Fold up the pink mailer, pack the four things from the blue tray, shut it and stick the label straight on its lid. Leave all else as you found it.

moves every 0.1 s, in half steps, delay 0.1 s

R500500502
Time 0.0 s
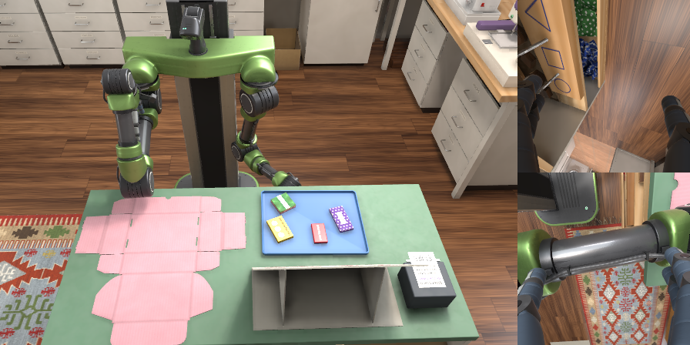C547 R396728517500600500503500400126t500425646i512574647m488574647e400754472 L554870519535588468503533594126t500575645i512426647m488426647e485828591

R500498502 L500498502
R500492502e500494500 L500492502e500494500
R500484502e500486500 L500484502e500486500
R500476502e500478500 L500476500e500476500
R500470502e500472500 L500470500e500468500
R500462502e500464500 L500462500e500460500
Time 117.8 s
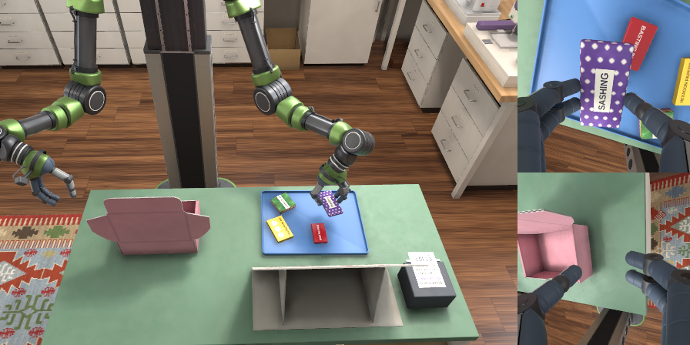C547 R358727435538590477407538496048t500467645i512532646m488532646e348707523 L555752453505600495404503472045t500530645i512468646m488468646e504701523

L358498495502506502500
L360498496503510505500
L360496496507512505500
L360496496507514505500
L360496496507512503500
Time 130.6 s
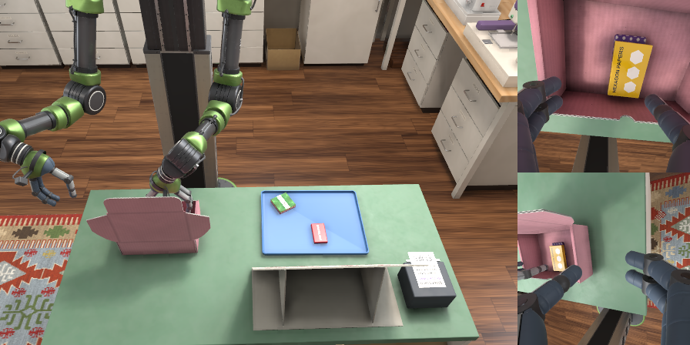C547 R358727435538590478408538496048t500467645i512532646m488532646e349707523 L434753447501600499400501494098t500559646i512443647m488443647e465708530

L628490531500484500500
L630496533500482498500
L630498531500482498500
L630498533500482498500
L630498531500482498500
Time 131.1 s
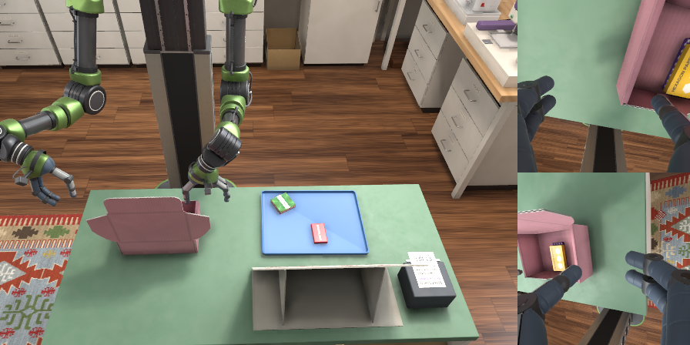C547 R359727435538590477407538496048t500467645i512532646m488532646e349707523 L462750453500600499402500482107t500563645i512439646m488438647e472711541

L630500531500482498500
L630506531500480498500
L630510531500478498500
L630516533500478498500
L630518533502478498500
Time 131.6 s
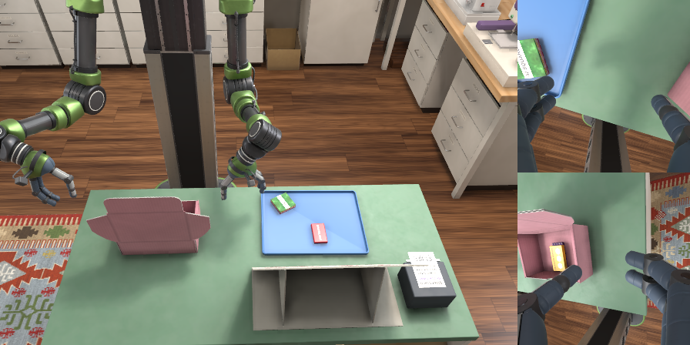C547 R359727435538590477408538496048t500467645i512532646m488532646e349707523 L488750460500600498405500469107t500563645i512438646m488438647e475712547

L630520531502476498500
L630520531501476496500
L625520528501476496500
L588514521
L545508511
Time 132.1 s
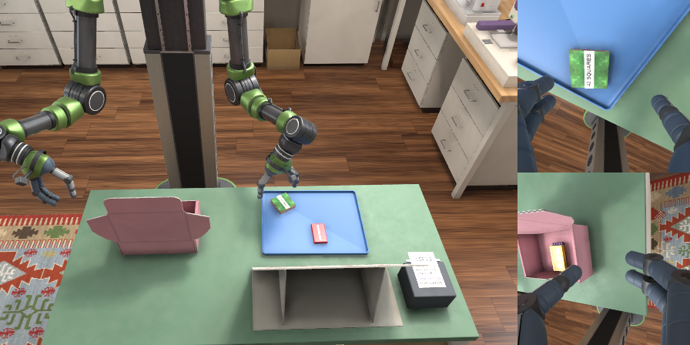C547 R359727435538590477407538496048t500467645i512532646m488532646e349707523 L519754467500600499412500452107t500563645i512438646m488438647e478712547

L511504504500498498500
hold
hold
L496534497t500495500i500505500m500504500
L496568497502498500500t500488500i500512500m500511500
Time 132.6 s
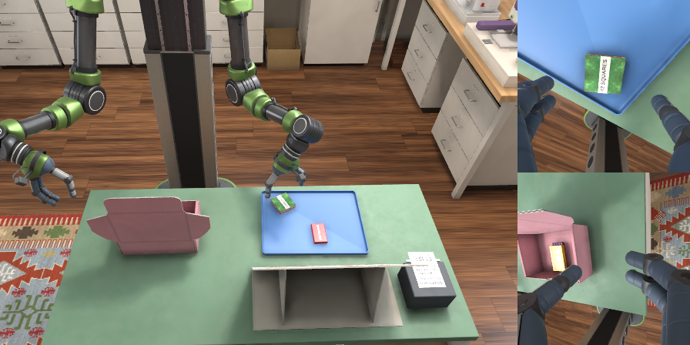C547 R358727435538590477407538496048t500467645i512532646m488532646e349707523 L522755469501600499413500450107t500563645i512438646m488438647e479711547

L496586497t500488500i500512500m500511500
L496580499t500488500i500512500m500511500
L496566499t500488500i500512500m500512500
L496554499t500488500i500512500m500512500
L496534501t500495500i500505500m500511500
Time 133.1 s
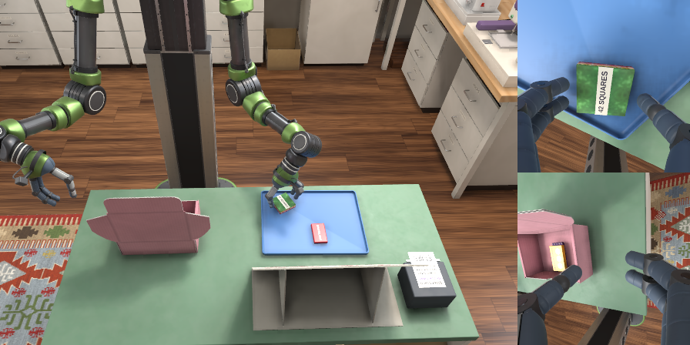C547 R359727435538590477407538496048t500467645i512532646m488532646e349707523 L522771468500600500414500449071t500544645i512457646m488455647e479711547

Lt500495500i500505500m500505500
L496506501t500498500i500502500m500501500
Lt500492499i500505499m500504499
Lt500488498i500508499m500508499
Lt500486498i500510499m500510499
Lt500486498i500512499m500511499
hold
Lt500489498i500510499m500510499
hold
Lt500489499
L496496499
L496472499
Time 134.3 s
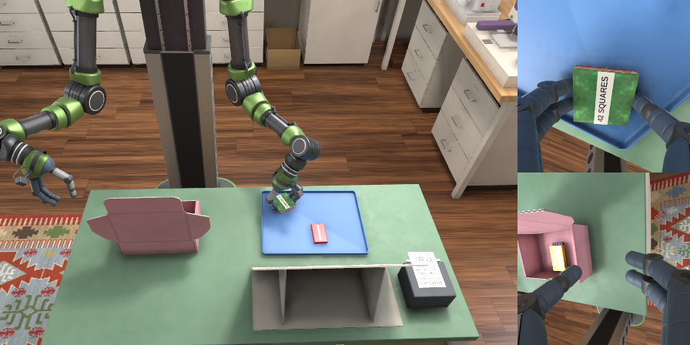C547 R359727435538590477407538496048t500467645i512532646m488532646e349707523 L522774468501600500414501449059t500538645i512462646m488462646e479711547

L494442499
L488416500
L478406498500502500500
L455414491502508500500
L428430484502516500500
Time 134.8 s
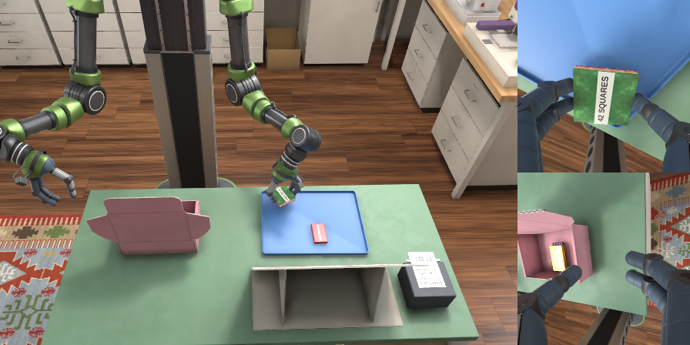C547 R359727435538590477407538496048t500467645i512532646m488532646e349707523 L521761468501600500414500450059t500538645i512462646m488462646e479712547

L397452474502522500500
L375470470500526500500
L364482468500528500500
L361486469500528500500
L359490469502526500500
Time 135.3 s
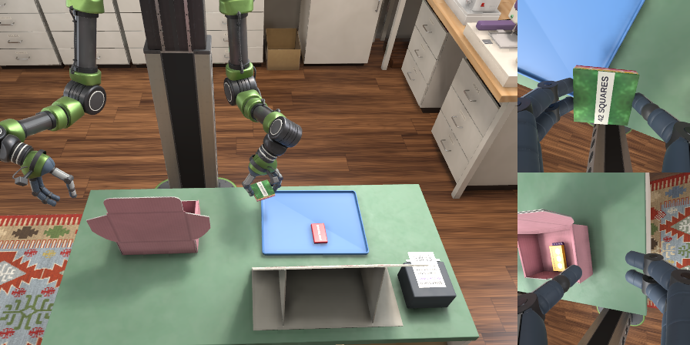C547 R359727435538590478407538496048t500467645i512532646m488532646e349707523 L501750462501600500407501463059t500538645i512462646m488462646e476712547

L360494467500524500500
L360502467500522502500
L360506467500518502500
L360510467500516502500
L360510467500514502500
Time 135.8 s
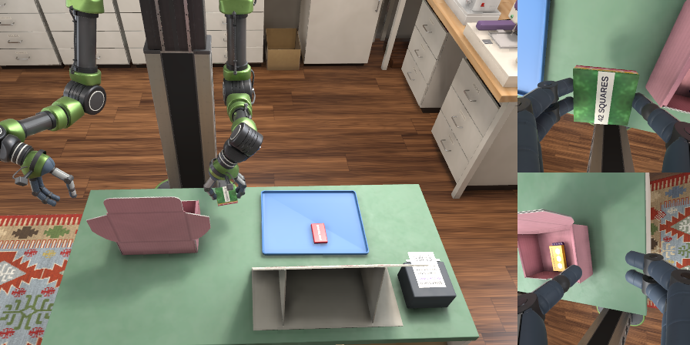C547 R359727435538590478407538496048t500467645i512532646m488532646e349707523 L472749455501600500402501480059t500538645i512462646m488462646e473711543

L362510467500514502500
L362512467500514500500
L366516468500514500500
L370522469500512500500
L385536474500508502500
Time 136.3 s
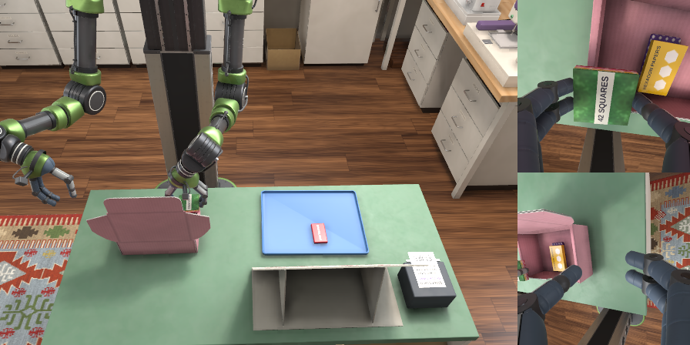C547 R359727435537590477407538496048t500467645i512532646m488532646e349707523 L443751448501600500400501491059t500538645i512462646m488462646e468709533

L401550477500506502500
L428566482
L450572484
L474568489
L489558494
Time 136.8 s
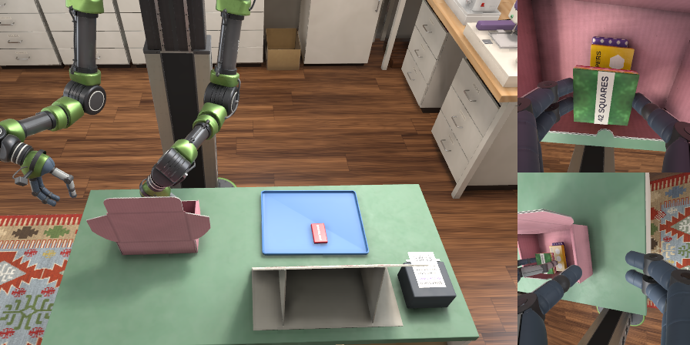C547 R358727435538590477407538496048t500467645i512532646m488532646e349707523 L423761444501600500400501496059t500538645i512462646m488462646e461706525

L496538497
hold
hold
hold
hold
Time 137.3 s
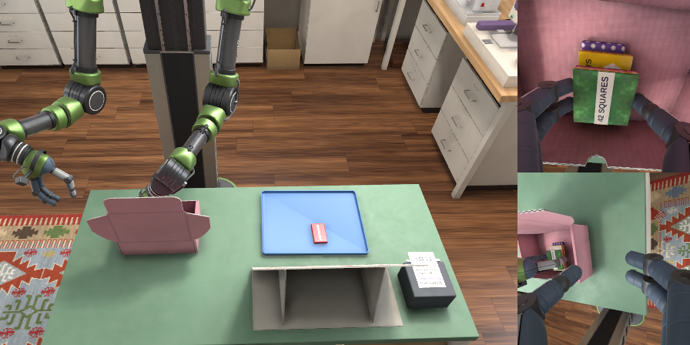C547 R359727435538590477407538496048t500467645i512532646m488532646e349707523 L422768443500600500400500496059t500538645i512462646m488462646e461706524

L498504500t500492499i500507500m500507500
L498500500t500497500i500502500m500502500
L500484502t500501500i500499500m500499500
L502466502t500502500i500498500m500498500
L511442504t500503500i500497500m500497500
L527430507t500504500i500496500m500496500
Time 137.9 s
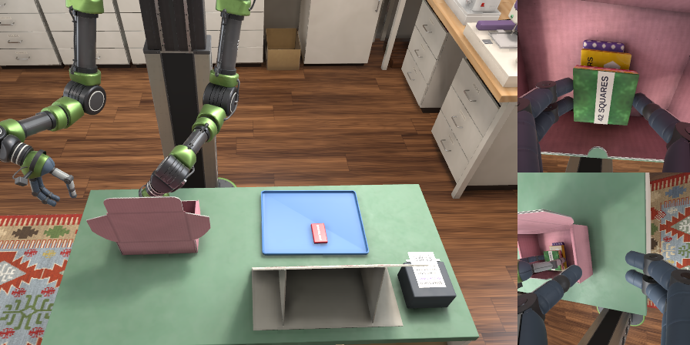C547 R359727435538590478407538496048t500467645i512532646m488532646e349707523 L422764443500600500400500496063t500540645i512460647m488460647e461706525

L555430511t500512500i500489500m500489500
L583440514t500512500i500489500m500489500
L606460512502498498500
L622476513
L628488510502496498500
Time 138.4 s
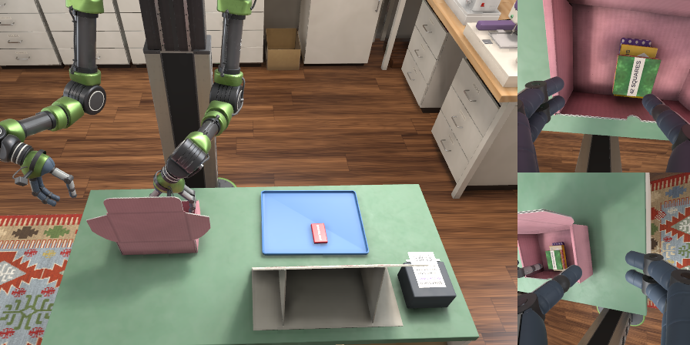C547 R359727435538590477407538496048t500467645i512532646m488532646e349707523 L437751445500600500400500495087t500553645i512448647m488448647e465708529

L632494511
L633496509
L635498510500498498500
L635498508
L634500503500496498500
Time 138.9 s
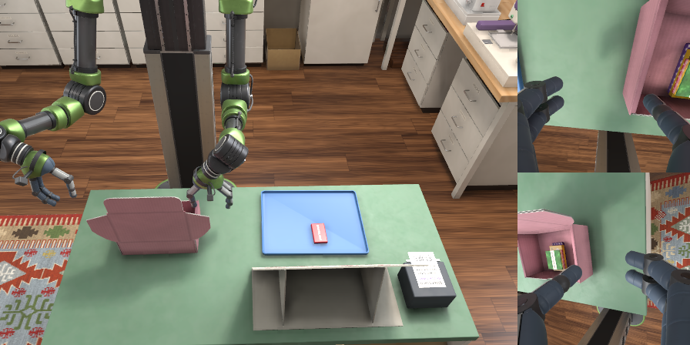C547 R359727435538590477407538496048t500467645i512532646m488532646e349707523 L466750448500600500400500493088t500554645i512448647m488448647e472709533

L633502499
L632504491500496498500
L634506483
L632510479
L631510474498496498500
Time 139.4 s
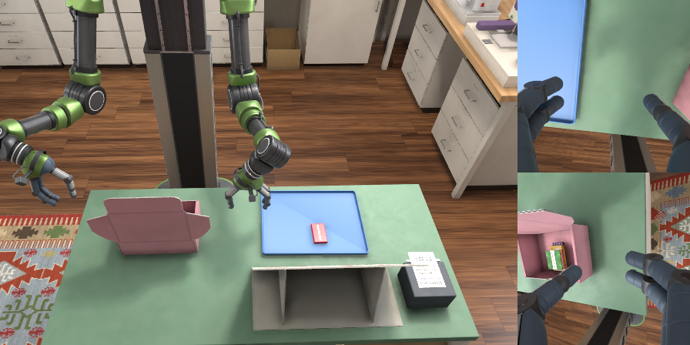C547 R359727435538590477407538496048t500467645i512532646m488532646e349707523 L496750446500600500400500491088t500554645i512448647m488448647e479708530

L629512474
L629510474498496498500
L629510474
L629510474500498498500
L629510474502500498500
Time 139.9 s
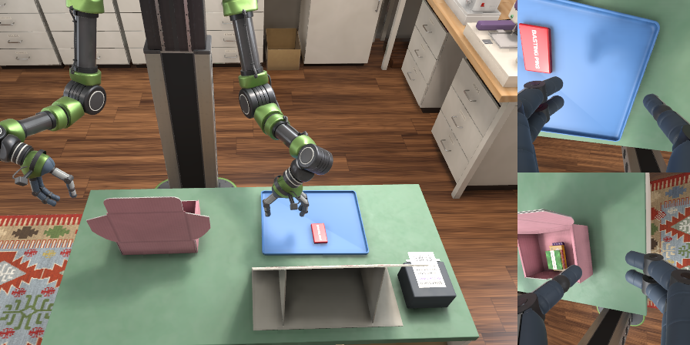C547 R359727435538590477407538496048t500467645i512532646m488532646e349707523 L522752441500600499401500489088t500554645i512448647m488448647e491703520

L629508476
L626498471499498496500
L590492479497498495500
L547490489
hold
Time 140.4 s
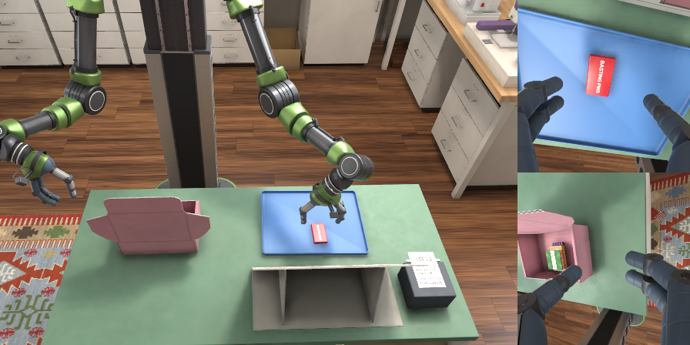C547 R359727435538590477407538496048t500467645i512532646m488532646e349707523 L550754436500600500401500488088t500554645i512448647m488448647e507691508

hold
hold
hold
hold
L504478491
L504476489
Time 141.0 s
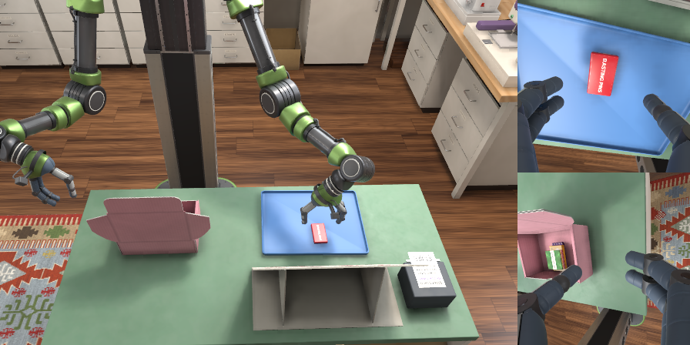C547 R359727435538590477407538496048t500467645i512532646m488532646e349707523 L550755437500600501401500488088t500554645i512448647m488448647e508690507

L504474489
hold
hold
hold
L508510489493504495500t500497500i500502500m500502500
L513534486489508492500t500489500i500511500m500511500
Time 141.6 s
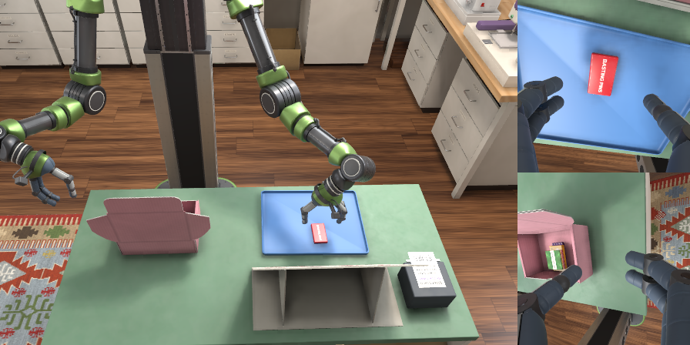C547 R359727435538590477407538496048t500467645i512532646m488532646e349707523 L550754436500600501401500488088t500554645i512448647m488448647e508690507

L516548483489510492500t500488500i500512500m500512500
L518538479487508491500t500488500i500512500m500512500
L516522479t500488500i500512500m500512500
L498522500494502497500t500488500i500512500m500512500
L514476478488502490500t500493500i500507500m500507500
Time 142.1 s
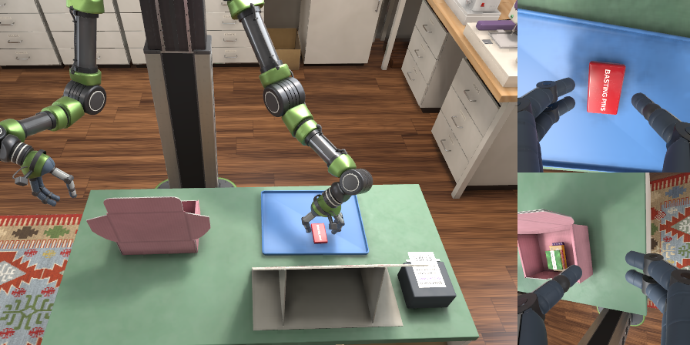C547 R359727435538590477407538496048t500467645i512532646m488532646e349707523 L551769436500600501400500493058t500538646i512462647m488462647e511686504

Lt500496499
Lt500491498i500506499m500507499
Lt500487497i500510498m500511498
L523444468484498489500t500488497i500510498
Lt500492499
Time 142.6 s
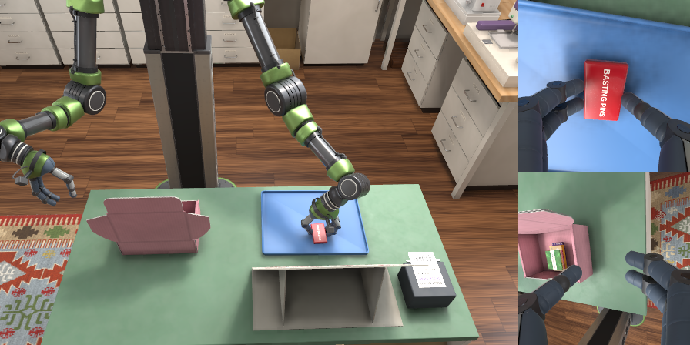C547 R359727435538590477407538496048t500467645i512532646m488532646e349707523 L551772437499600502400499495038t500527644i512471646m488472646e512685503

L520448469i500506499m500506499
L515452476t500495499i500506499m500506499
Lt500493499i500506499m500507499
Li500507499
hold
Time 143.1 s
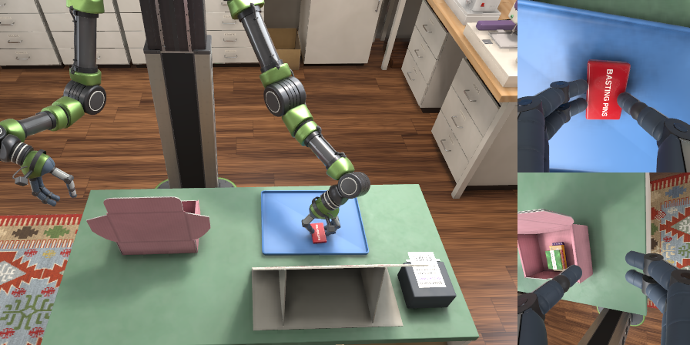C547 R359727435538590477407538496048t500467645i512532646m488532646e349707523 L550772438499600501400499494032t500524644i512474646m488475646e511686504

hold
Lt500493498
Lt500496499i500503499m500503499
L518454471t500501500i500499500m500499500
Lt500502500i500498500m500498500
Lt500503500i500497500m500497500
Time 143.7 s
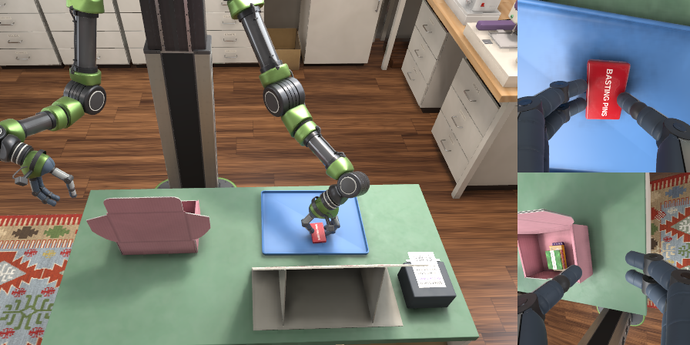C547 R359727435538590477407538496048t500467645i512532646m488532646e349707523 L550772438499600501400499494033t500524644i512473646m488473646e511687504

Lt500505500i500496500m500496500
Lt500512501i500492500m500492500
Lt500516501i500492500m500492500
Lt500516501
Lt500513501
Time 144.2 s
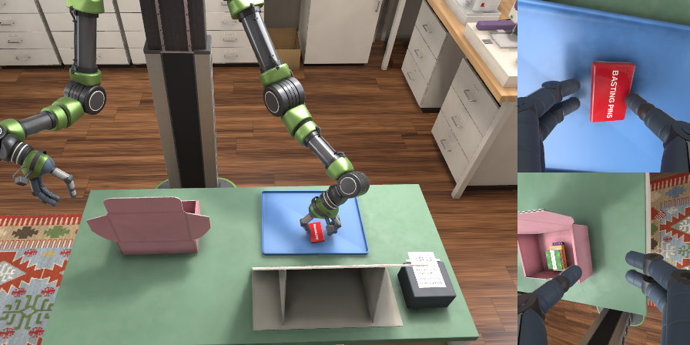C547 R359727435538590477407538496048t500467645i512532646m488532646e349707523 L550772438499600501400499494053t500536645i512465646m488465646e511687504

Lt500502500
L519452473484500489500t500497500
L521456476480500486500t500495500
L522460480
L521468484
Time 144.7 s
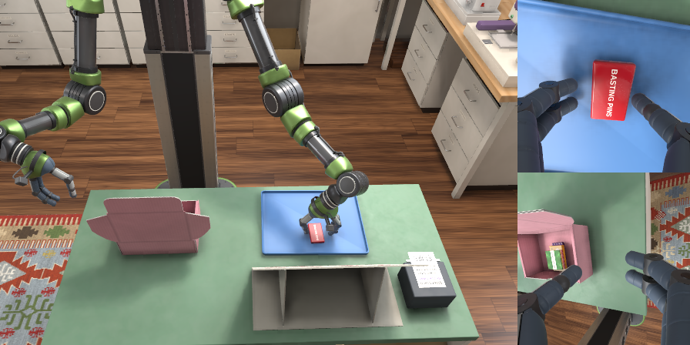C547 R359727435538590477407538496048t500467645i512532646m488532646e349707523 L550772438501600499400501494058t500539645i512464646m488464646e510688505

L519468483
hold
L517460477
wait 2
Lt500495500i500505500m500505500
Li500502500m500502500
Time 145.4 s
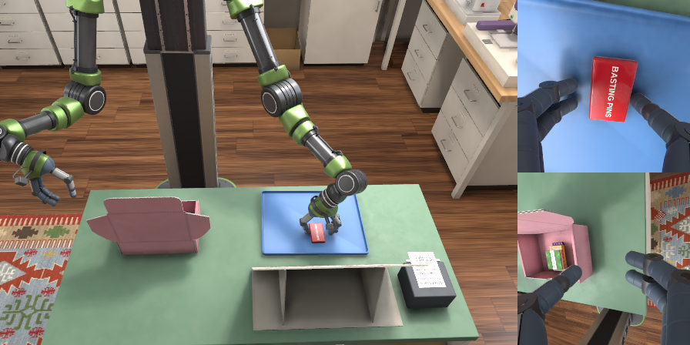C547 R358727435538590477407538496048t500467645i512532646m488532646e349707523 L551774439501600498400501494057t500539645i512464646m488464646e509690507

Li500503500m500503500
Lt500491499i500507499m500507499
Lt500486497i500511498m500511498
Lt500487497i500510498m500511498
Lt500489498i500509499m500510499
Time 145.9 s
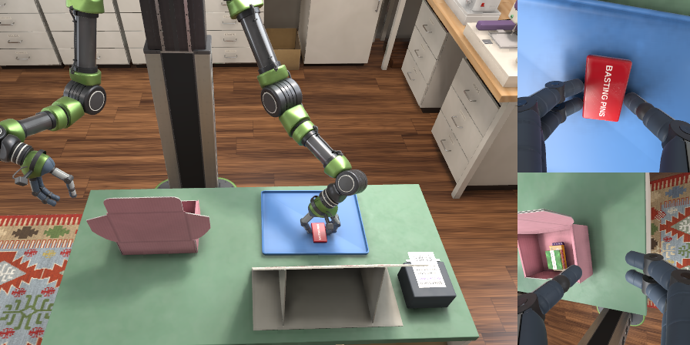C547 R359727435538590477407538496048t500467645i512532646m488532646e349707523 L551774439502600498400501494041t500530644i512471646m488470646e509690507

Li500510499m500511498
Lt500489498
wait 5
L514436478
L507414485491500492500
L498394491493500495500
L482392497494498497500
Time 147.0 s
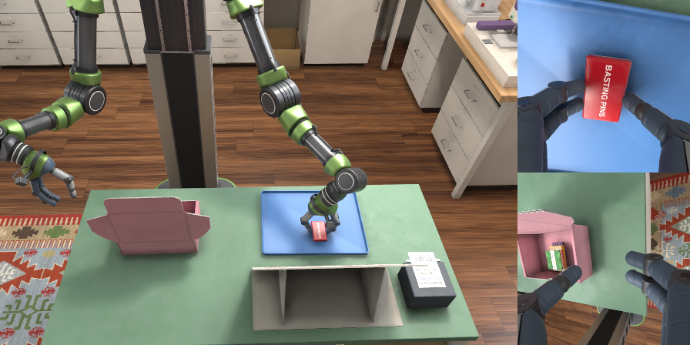C547 R359727435538590478407538496048t500467645i512532646m488532646e349707523 L551770440502600498400502494040t500529645i512472646m488471646e508692509

L458406504491494494500
L433422508485490491500
L404448514487490493500
L378474519492494498500
L363490523500500502500
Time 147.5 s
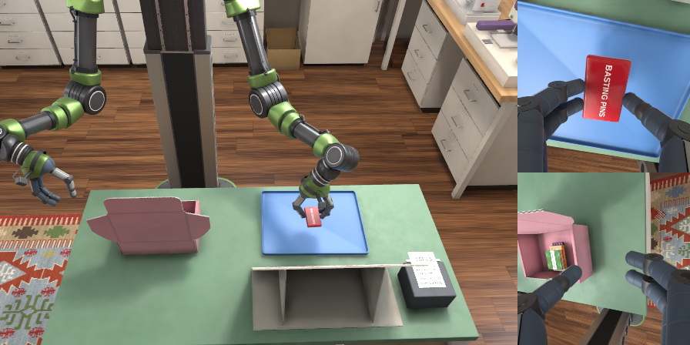C547 R359727435538590478407538496048t500467645i512532646m488532646e348707523 L541752441506599492401505489040t500529645i512472646m488471646e498701518

L359494522503502505500
L359494522507506505500
L359496522507506505500
L361494522509508504500
L361494522510508502500
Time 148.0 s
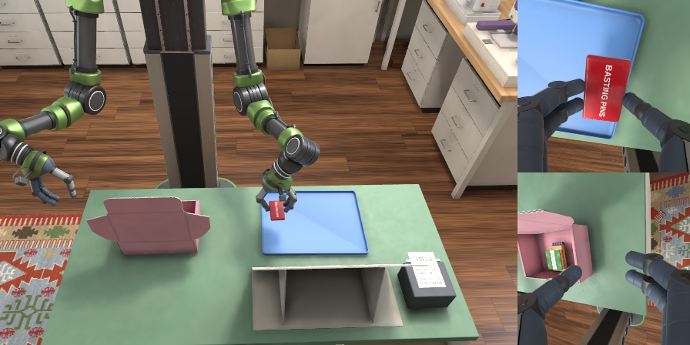C547 R359727435538590478407538496048t500467645i512532646m488532646e349707523 L512750445503600493400503491040t500529645i512472646m488471646e485707528

L360496518
L360498516
L360502510
L361504504
L360508498502500502500
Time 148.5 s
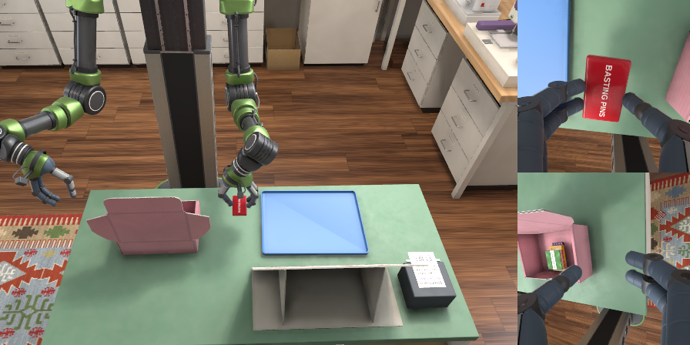C547 R359727435538590478407538496048t500467645i512532646m488532646e349707523 L483749448503600497400503494040t500529645i512472646m488471646e476710534

L361510494
L359512491
L359512491
L361512490
L365516490
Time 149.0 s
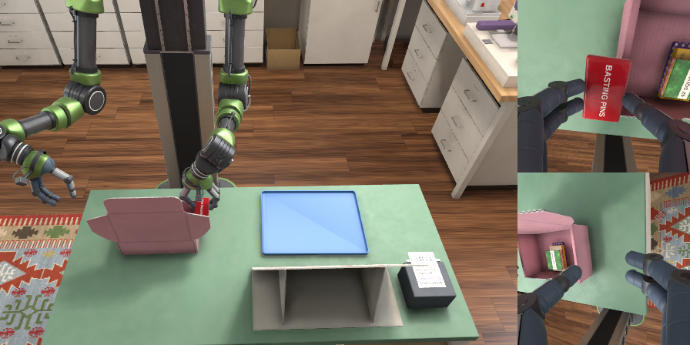C547 R359727435538590478407538496048t500467645i512532646m488532646e349707523 L453751447502600498400502494040t500529645i512472646m488471646e470709534

L374524488500502502500
L386536488
L409548487
L431558487
L458558488
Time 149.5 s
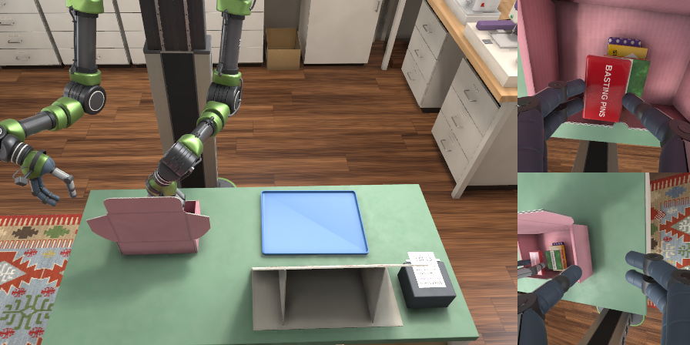C547 R358727435538590478407538496048t500467645i512532646m488532646e349707523 L427757444502600498400502495040t500529645i512472646m488471646e463707528

L478552490
L491534492
hold
hold
hold
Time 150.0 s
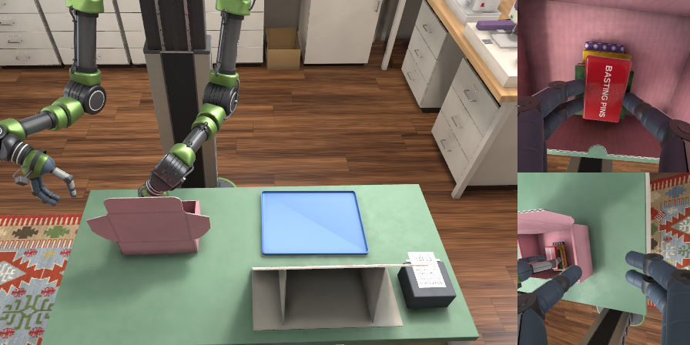C547 R359727435538590477407538496048t500467645i512532646m488532646e349707523 L422764442502600498400502495040t500529645i512472646m488472646e461706525

hold
L500512502t500492498i500507498m500507499
L500508502t500497500i500502500m500503500
L502496502t500501500i500499500m500499500
L505480505t500502500i500498500m500498500
L521458508t500503500i500497500m500497500
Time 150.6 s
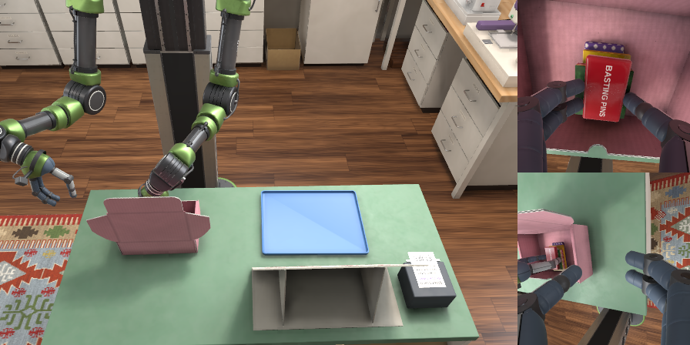C547 R358727435538590478407538496048t500467645i512532646m488532646e349707523 L422764443502600498400502495042t500531645i512471646m488470646e461706525

L539438511t500504500i500496500m500496500
L566434517500500502500t500506500i500493500m500494500
L582442518499500504500
L566466515499500504500t500504501m500496501
L535484507
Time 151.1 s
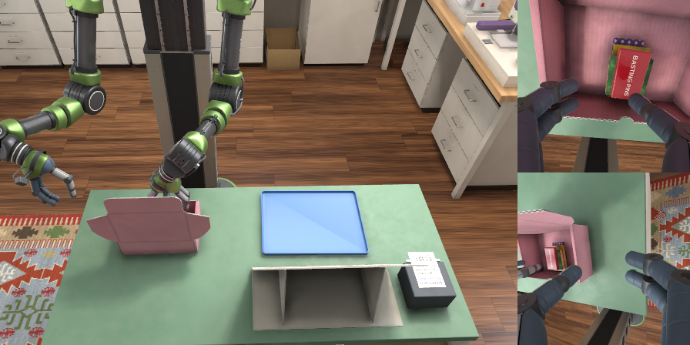C547 R359727435538590477407538496048t500467645i512532646m488532646e349707523 L434752445499600497400499495055t500537645i512464646m488464646e465708530

hold
hold
hold
hold
hold
L498504500
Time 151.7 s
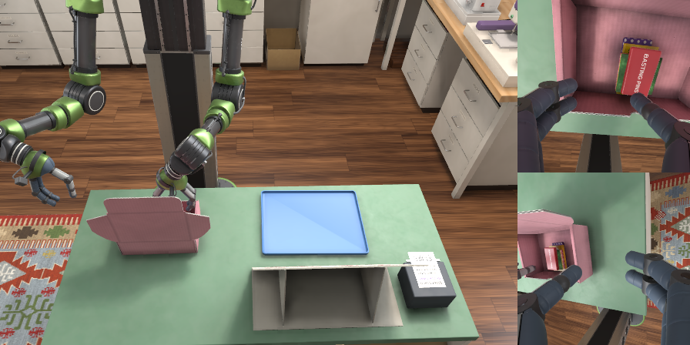C547 R358727435538590477407538496048t500467645i512532646m488532646e349707523 L436750446499600497400499495058t500539646i512463646m488462647e466709531

L496508501
hold
hold
hold
L540482506499502506500t500497500i500502501m500503500
